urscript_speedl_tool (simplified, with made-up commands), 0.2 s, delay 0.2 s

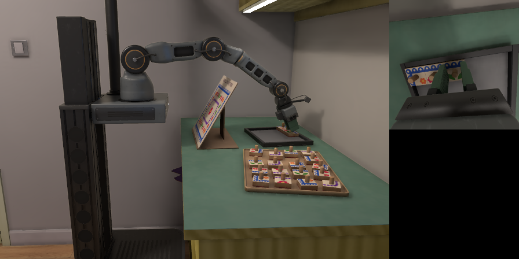R 439 356 1471, 40 92 6, 15 0 -99, 28. Base. Camera 406, 0 24 97, 100 0 0

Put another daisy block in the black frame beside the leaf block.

speedl(in_tool([-0.046, 0.118, -0.100, -0.02, 0.04, 0.03]), a=5)
rq_move(180)
set_base([0.000, 0.000, 0.00])
